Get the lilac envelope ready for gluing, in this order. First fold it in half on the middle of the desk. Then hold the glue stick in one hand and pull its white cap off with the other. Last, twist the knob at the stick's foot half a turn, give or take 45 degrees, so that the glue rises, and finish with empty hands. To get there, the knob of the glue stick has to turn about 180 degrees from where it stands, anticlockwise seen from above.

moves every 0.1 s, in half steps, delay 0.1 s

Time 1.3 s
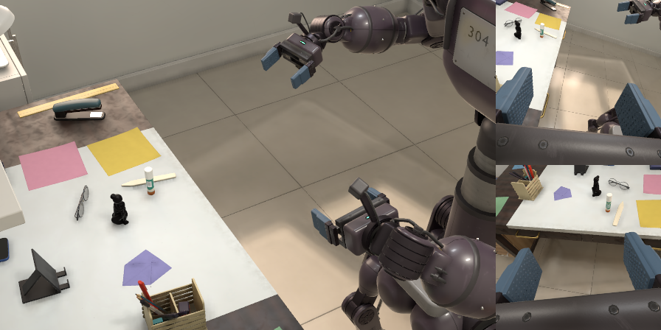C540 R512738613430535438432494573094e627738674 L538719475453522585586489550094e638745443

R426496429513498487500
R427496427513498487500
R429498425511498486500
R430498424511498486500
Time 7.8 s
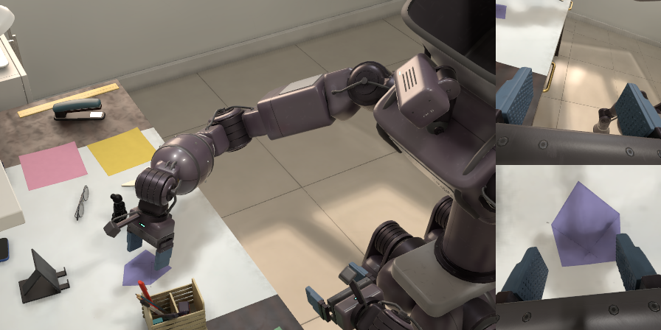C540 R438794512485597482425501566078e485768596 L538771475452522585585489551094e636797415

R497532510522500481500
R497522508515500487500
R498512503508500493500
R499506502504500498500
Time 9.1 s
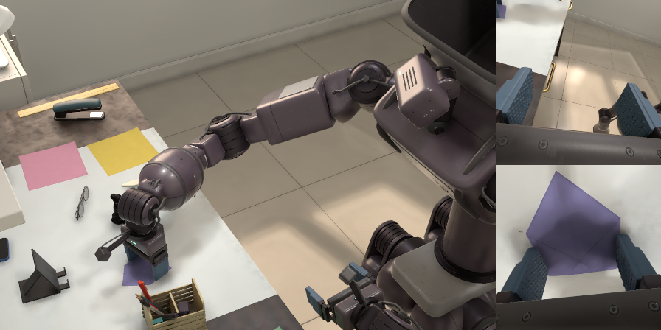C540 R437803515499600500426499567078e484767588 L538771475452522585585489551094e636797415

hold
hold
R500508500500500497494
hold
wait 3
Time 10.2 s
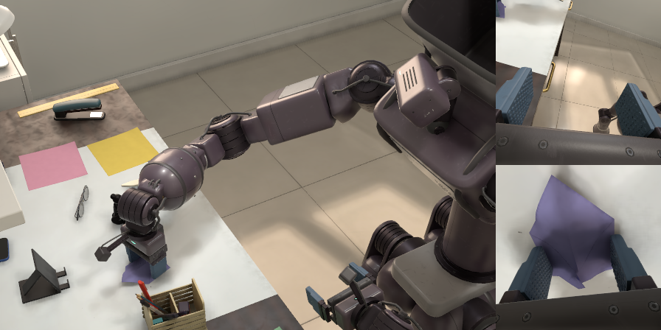C540 R437803515499600500426500567067e484767588 L538772475452522585585489551094e636797415

hold
R502508501501500498492
hold
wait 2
R502506501500500497493
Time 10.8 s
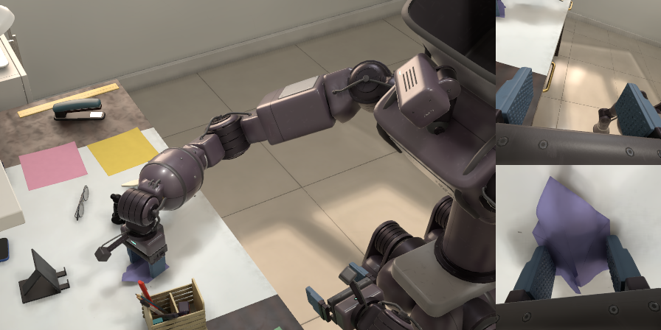C540 R437803515499600500426499567059e484767588 L538772475452522585585489551094e636797415

hold
R500504500500500500492
R500502500
R500500500501500498496
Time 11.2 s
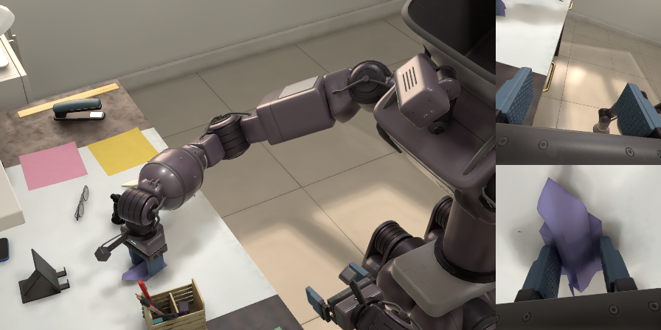C540 R437803515499600500426500567045e484767588 L538772475452522585585489551094e636797415

hold
R501500498500500500494
R502500501
R500500500500500500495
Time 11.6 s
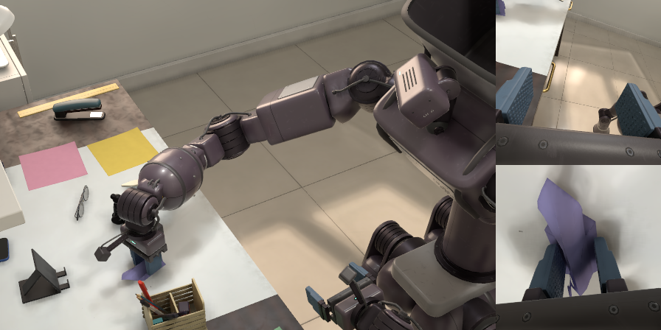C540 R437802515500600500426500567035e483767588 L538771475452522585585489551094e636797415

hold
R500502500
hold
R500502500498500499495
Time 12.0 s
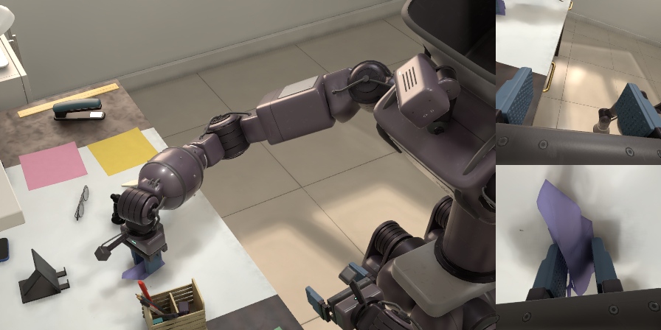C540 R437802515500600500426500567030e483766588 L538771475452522585585489551094e636797415

R500500500
hold
hold
R500502500502500501494
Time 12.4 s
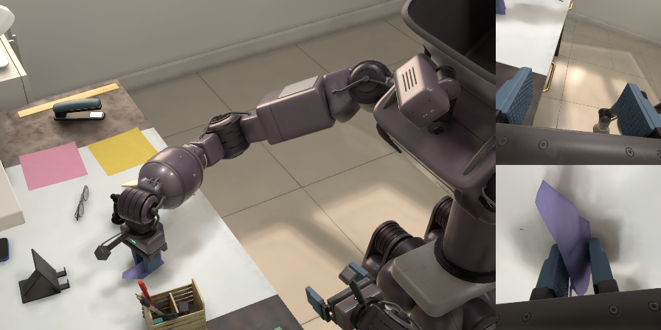C540 R437802515500600500426500567025e483766588 L538771475452522585585489551094e636797415

hold
hold
R500502500500500500495
hold
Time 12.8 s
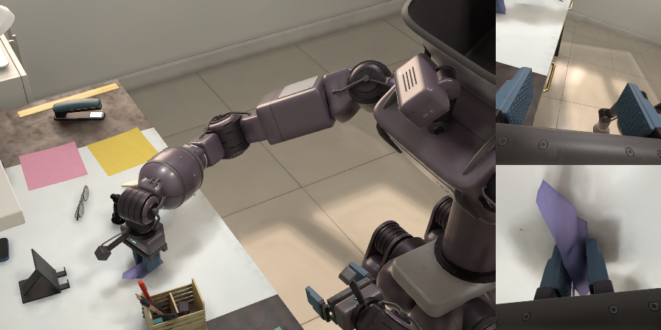C540 R437802515500600500426500567015e483766588 L538771475452522585585489551094e636797415

R500500500500500500496
hold
R500502500500500500540
R500502500500500500540
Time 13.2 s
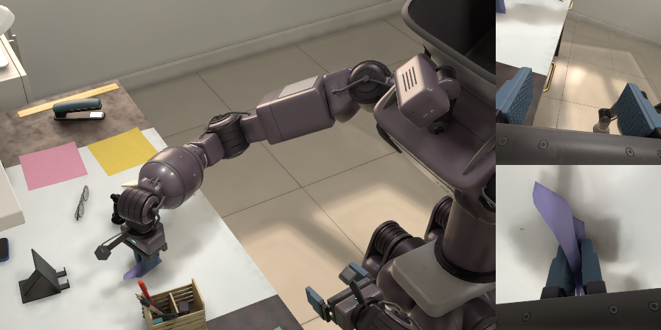C540 R437801515500600500426500567011e483766588 L538771475452522585585489551094e636797415

R500502500500500500540
R500502500500500500540
R500502500500500500528
hold
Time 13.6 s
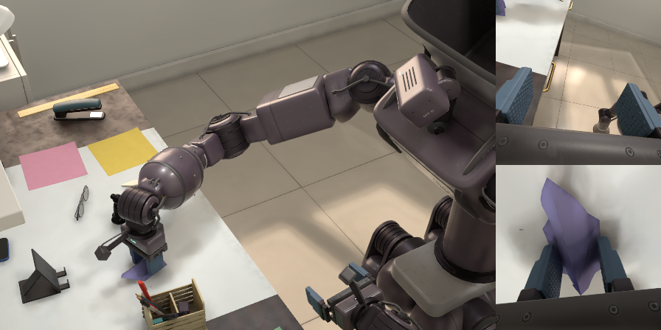C540 R437802515500600500426500567049e483766588 L538772475452522585585489551094e636797415

hold
hold
R500498500
R497494498
R495488494500500500497
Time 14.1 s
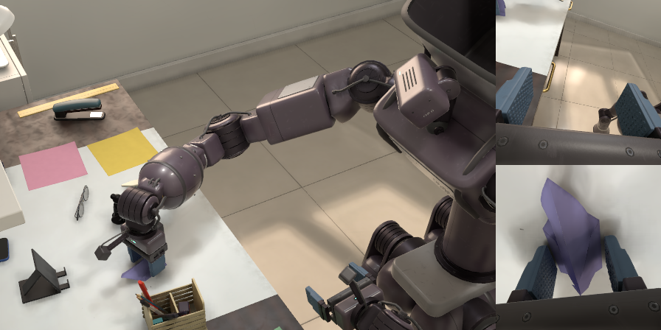C540 R437801515500600500426500567056e483766588 L538771475452522585585489551094e636797415

R491488488
R488488489
R488492489
R492498491500500500496
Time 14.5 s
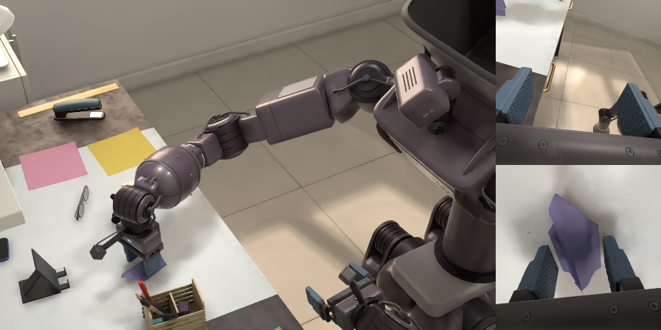C540 R435799513500600500426500567053e483765586 L538771475452522585585489551094e636797415

R496500495
hold
R500500500
hold
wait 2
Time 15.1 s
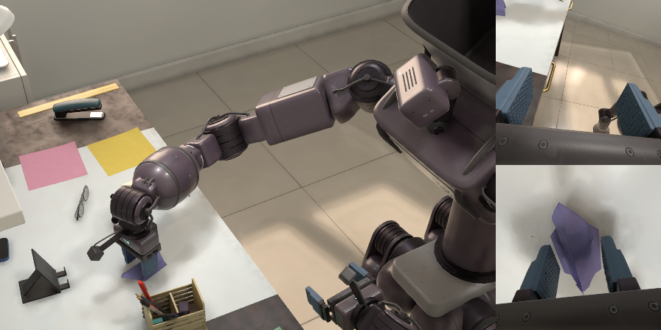C540 R434798512500600500426500567049e482764584 L538772475452522585585489551094e636797415

R500500500500500500485
hold
hold
hold
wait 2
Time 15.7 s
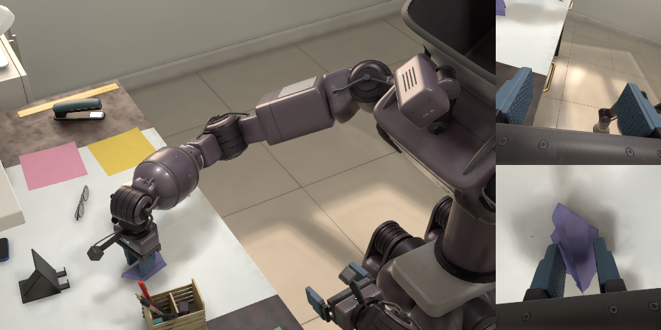C540 R434798512500600500426500567034e482764584 L538772475452522585585489551094e636797415

R500500500500500500492
hold
hold
hold
R500500500500500500493
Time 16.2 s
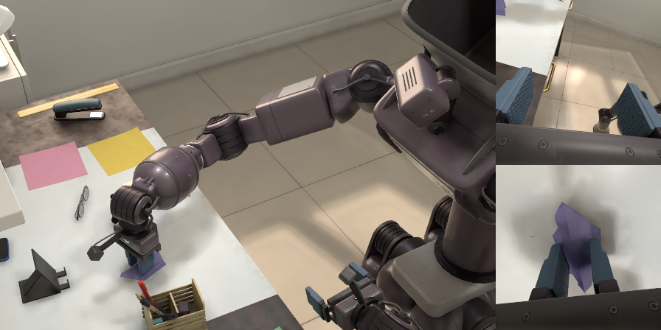C540 R434798512500600500426500567026e482764584 L538772475452522585585489551094e636797415

R500498500
hold
hold
R500500500500500500493
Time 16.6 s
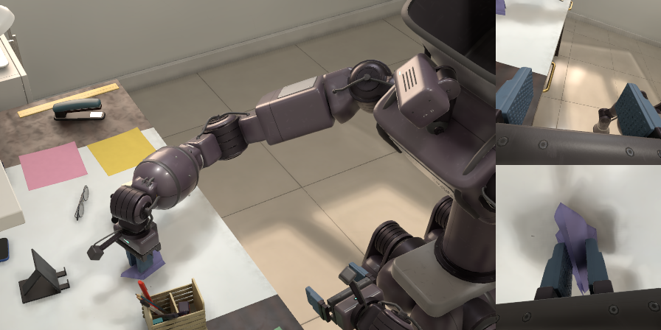C540 R434798512500600500426500567019e482764584 L538772475452522585585489551094e636797415

R500498500
R500498500500500500497
R500498500
R500498500500500500497
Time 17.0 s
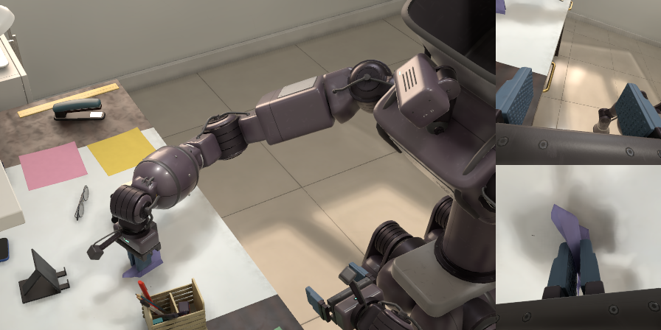C540 R434798512500600500426500567009e482764584 L538772475452522585585489551094e636797415

hold
R500498500500500500504
R500498500
R500498500
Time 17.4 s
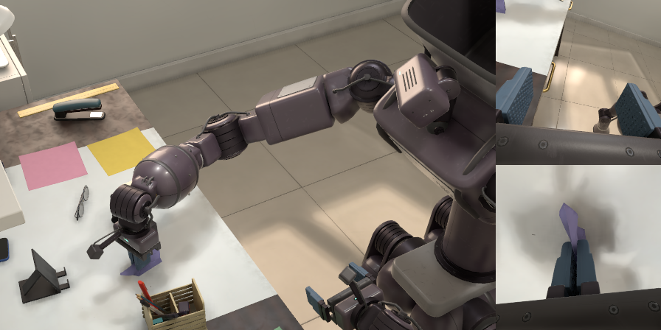C540 R434797512500600500426500567003e482763584 L538772475452522585585489551094e636797415

R502498501497502498500
R504498501494504495500
R509496504487508490500
R514494505481512488500
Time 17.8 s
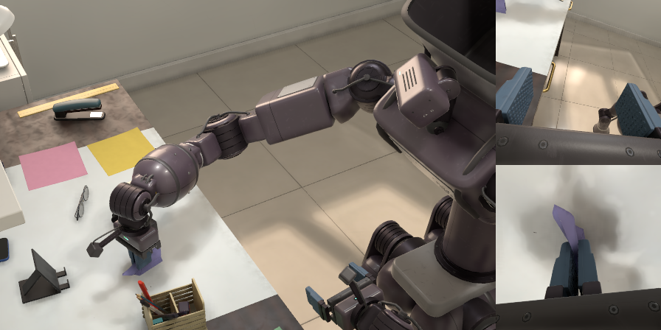C540 R435797512502600497428504569005e482764585 L538772475452522585585489551094e636797415

R515494507477516485500e511528528
R517494508473518482500
R517496508472518481500
R516496509471518483500
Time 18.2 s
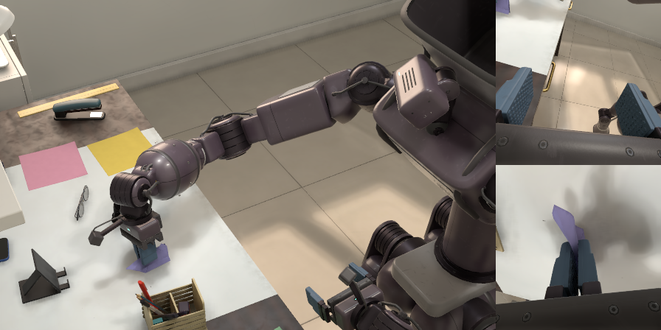C540 R439796513512597477438525574005e484769591 L538772475452522585585489551094e636797415

R517500508471518483500
R517502508472520481500
R517504508473520482500
R517504508473518482500
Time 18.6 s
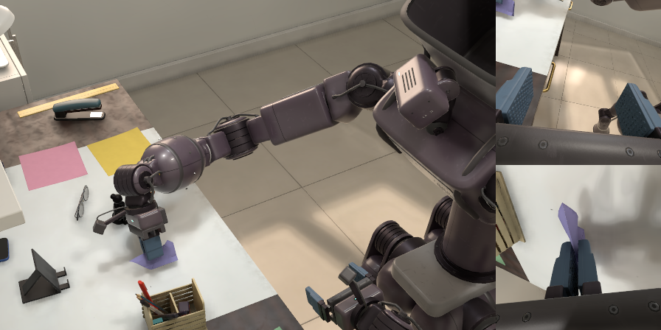C540 R442796515520587455454549574005e489776599 L538772475452522585585489551094e636797415

R515506507472518481500
R514508508472518481500
R514510508473518482500
R512508507477516485500e536542515
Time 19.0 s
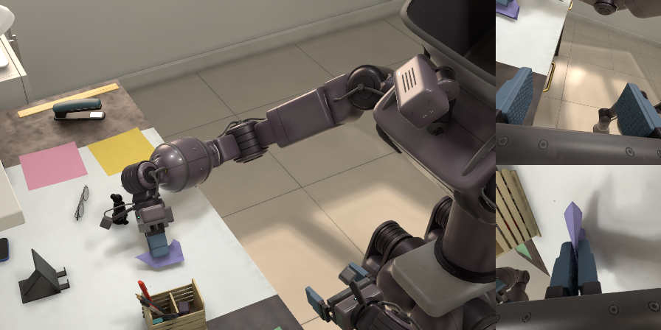C540 R445797517523572435471569567005e495784605 L538772475452522585585489551094e636797415

R511508506481512488500e531534509
R508506503488508493500
R504502501492504497500
hold
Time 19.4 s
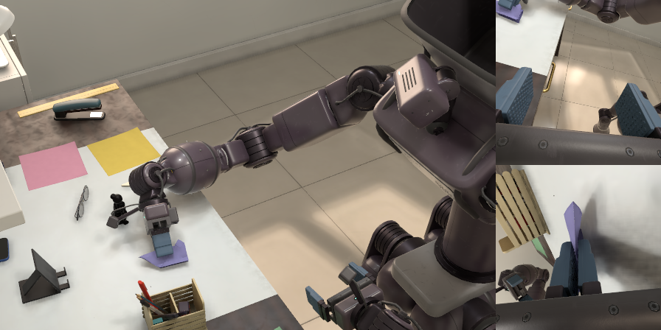C540 R447799518522562425482578559005e502791608 L538771475452522585585489551094e636797415

hold
hold
R500502500500500500509
hold
hold
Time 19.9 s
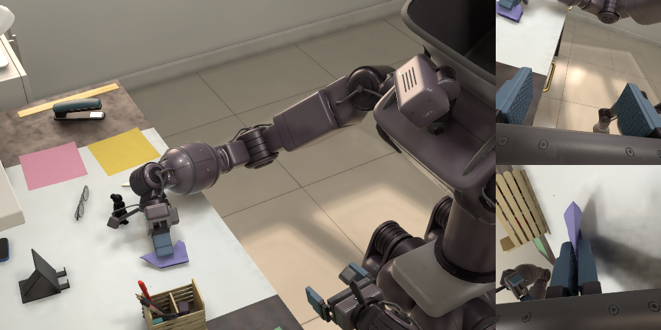C540 R448799518523561424483579559005e502791608 L538772475452522585585489551094e636797415

hold
R500498500502500501510
hold
R501498498500500500506
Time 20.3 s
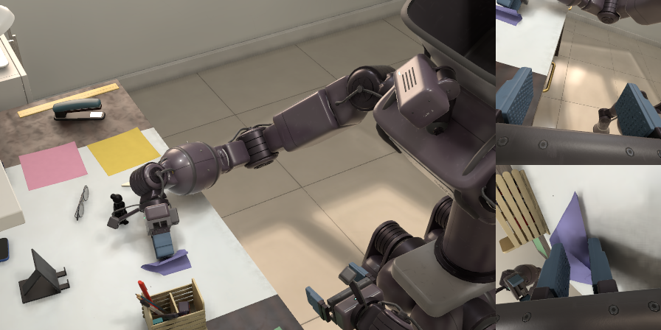C540 R448799518522562425482579559024e502791608 L538772475452522585585489551094e636797415

R500496497
R501496496
R502492494
R502492494
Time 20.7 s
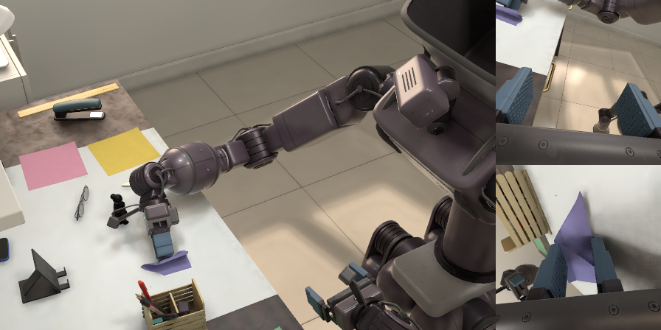C540 R448798517522562424482579559030e502791608 L538772475452522585585489551094e636797415

R500494497
R499496504
R497496510
R496496515
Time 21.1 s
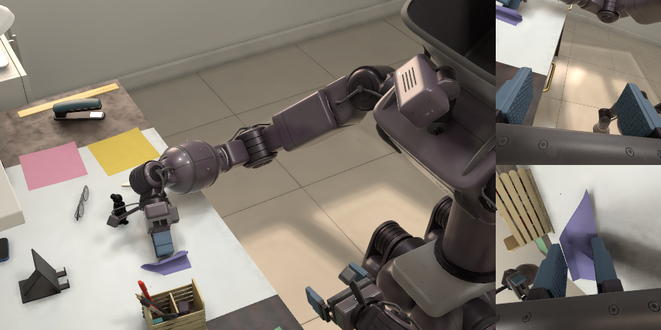C540 R448797517522562424482579559030e501790607 L538772475452522585585489551094e636797415

R494496518
R494496521
R493494522
R494494521503498500505
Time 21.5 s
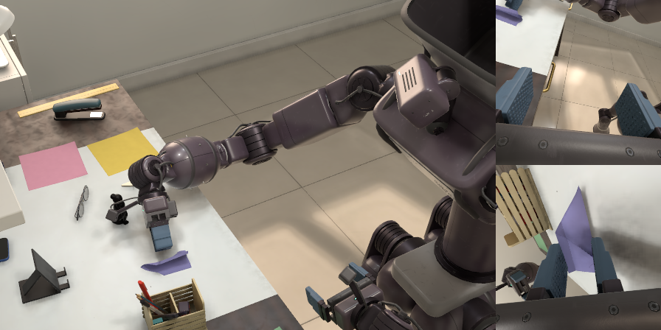C540 R447796521522562424482579559030e501790610 L538772475452522585585489551094e636797415

R497492518513500503500
R500490513524500508510
R504486508532498511500
R505488506537500511515
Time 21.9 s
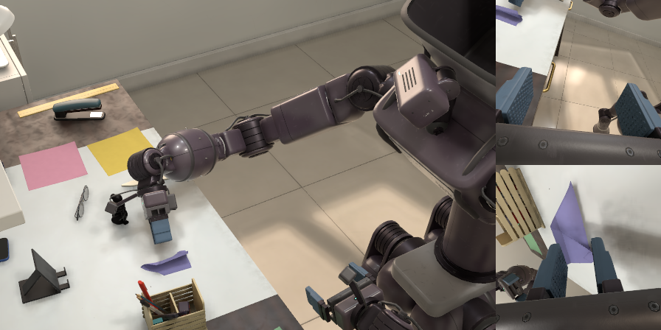C540 R446794525520571433479570568034e499786613 L538771475452522585585489551094e636797415

R505492506537500511500e474466495
R505492506537500511505e477468490
R504492508537500511500e476466489
R504492508537498511505
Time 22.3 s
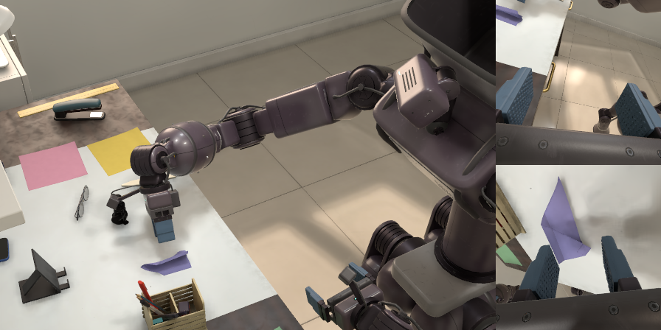C540 R447792526513588455475547585050e494778612 L538771475452522585585489551094e636797415

R504496508537498511500
R504496508536500512500
R506496509534500511500e477464487
R505498506533500510500e476456489
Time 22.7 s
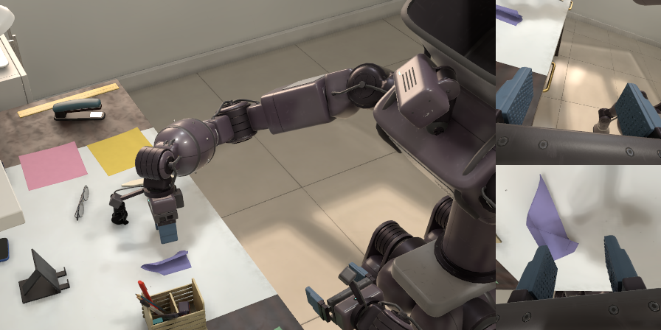C540 R448790528505598481472520594055e489771609 L538772475452522585585489551094e636797415

R504500505527500508500e480460490
R501500506521500506500
Re491478496
R500502500504500501500
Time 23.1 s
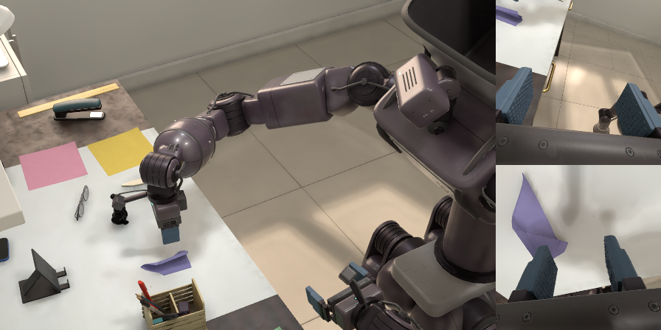C540 R449790529500600499471501596055e485763607 L538771475452522585585489551094e636797415

hold
R503500500
hold
hold
R505502494500494500500e496488499
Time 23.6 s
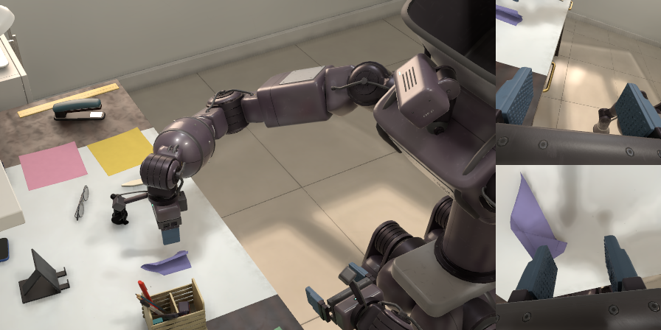C540 R449790529500600500472500596055e484761607 L538772475452522585585489551094e636797415

R508506486500488500500e492484497
R509508484500486500500e492488494
R509512484498486499500e495492494
R509510482
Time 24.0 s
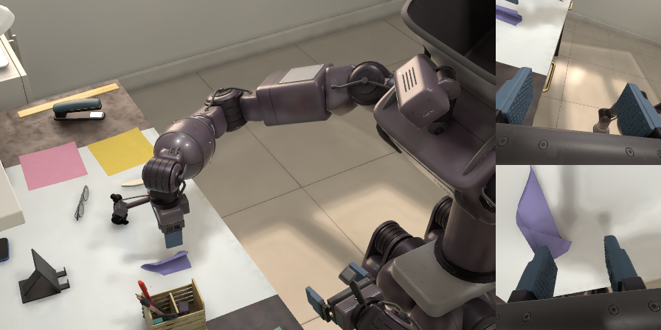C540 R450791527500600500465500594055e483759607 L538772475452522585585489551094e636797415

R507508480500498500500
R509514479
R509518482
R507518485
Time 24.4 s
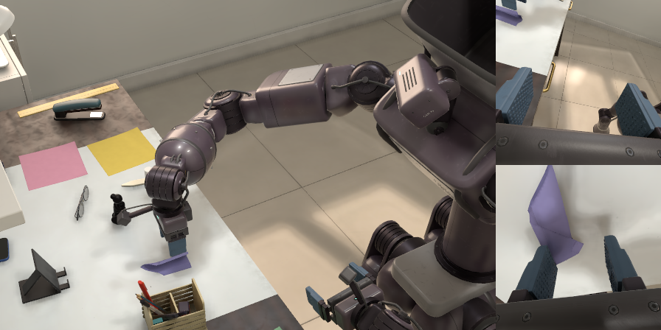C540 R452794523500600500461500592055e482760603 L538772475452522585585489551094e636797415

R505520486
R506522489
R503522492
R502518494
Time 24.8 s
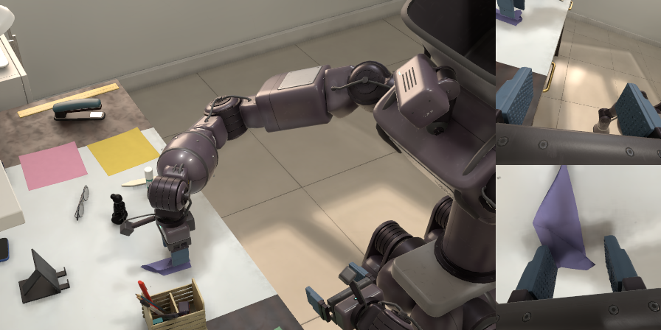C540 R453798520500600500461500592055e483762601 L538772475452522585585489551094e636797415

R502518497
R501516498
R500512500
R500506500
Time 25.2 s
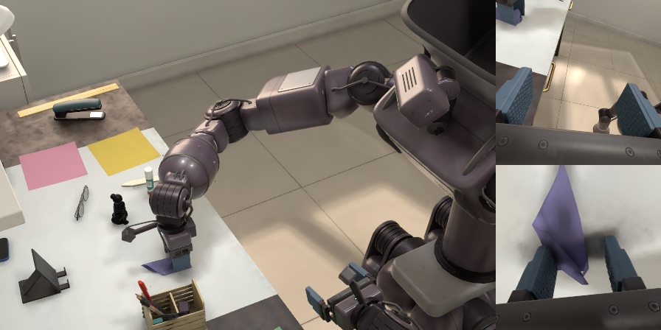C540 R454802519500600500461500592055e483764600 L538772475452522585585489551094e636797415

hold
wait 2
R500504500500500500483
hold
hold
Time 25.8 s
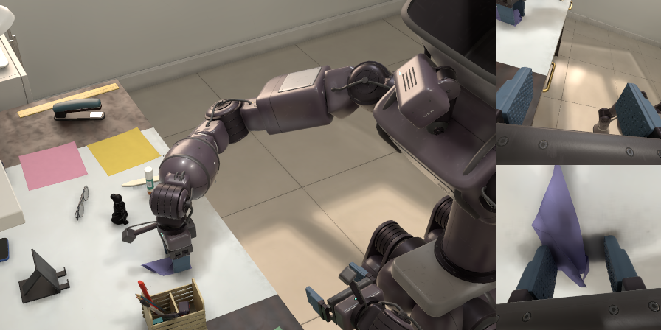C540 R454803519500600499461501592055e484764601 L538772475452522585585489551094e636797415

hold
hold
hold
R499504502503500500490
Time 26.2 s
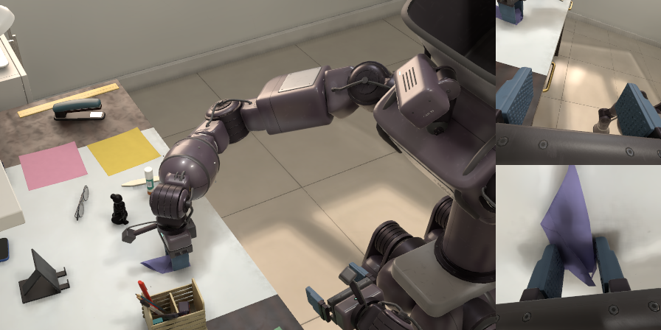C540 R454803519500600499461501592039e484764601 L538772475452522585585489551094e636797415

hold
hold
hold
R502504501500500500504
R500500503
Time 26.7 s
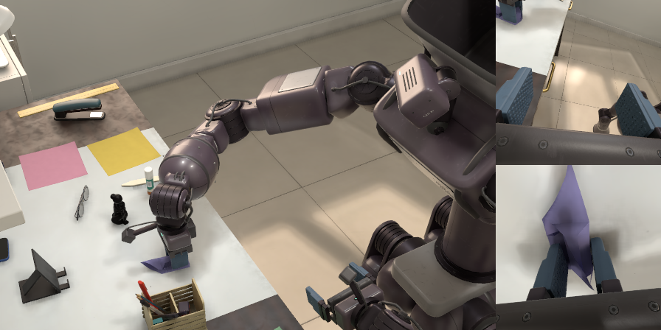C540 R454802519500600500461500592029e483764600 L538772475452522585585489551094e636797415

R499492502500500500510
R498482503
R498474503500500500505
R499472504
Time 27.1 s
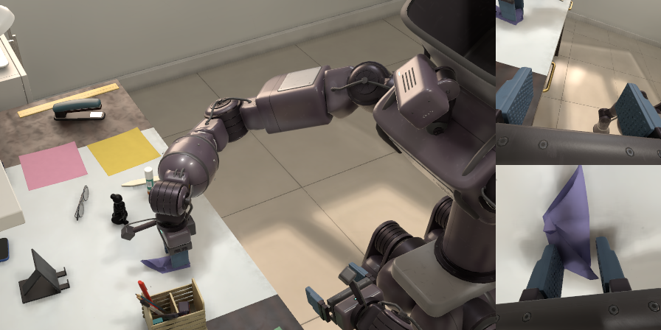C540 R453800519500600500461500592044e483763601 L538772475452522585585489551094e636797415

R499474504
R499478504
R498484503
R499490502
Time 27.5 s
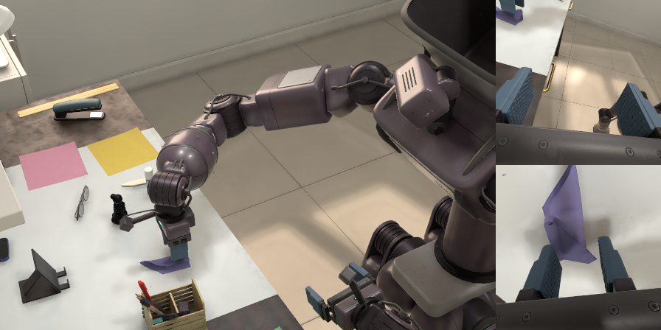C540 R453794520500600499461500592044e482761602 L538771475452522585585489551094e636797415

hold
hold
hold
R500472503500498500503
R500446513498498503507
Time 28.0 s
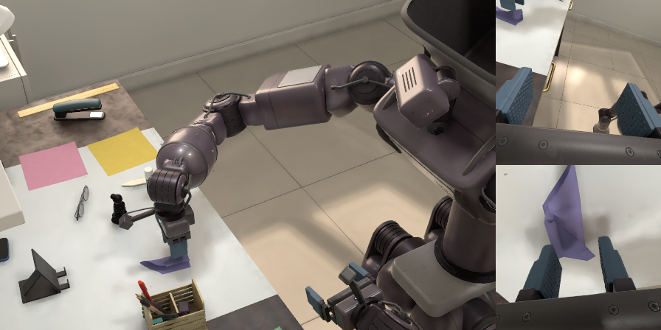C540 R453794520500600500461500592044e482760602 L538772475452522585585489551094e636797415

R503446542490492513500
R506464575483486519510
R503476588479484524500
R502480587478484526504 L500500500
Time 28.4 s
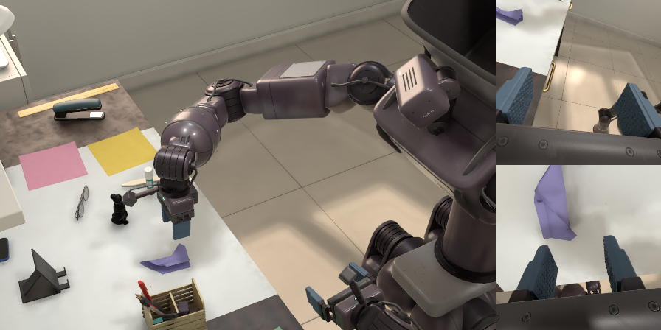C540 R454784529492599492456503590054e484754614 L538772475452522585585489551094e636797415

R498484584478484526500
R494488584478484526503
R493492575480484523500e561408602
R491496568481486521504e556376578
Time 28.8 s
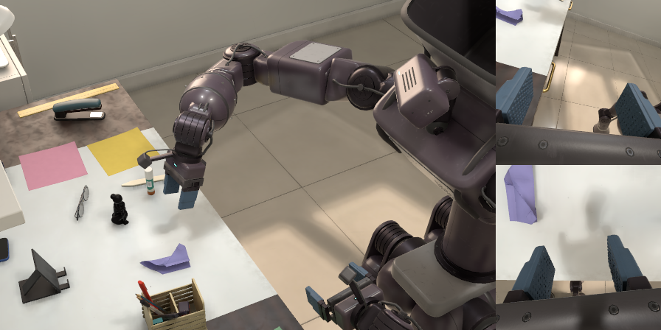C540 R453780548474593474444507582061e495743641 L538771475452522585585489551094e636797415

R487498563481488521500e555360557
R485500559480488520500e553356530
R485500556480486520504e542356502
R481508558481486521500e532376484
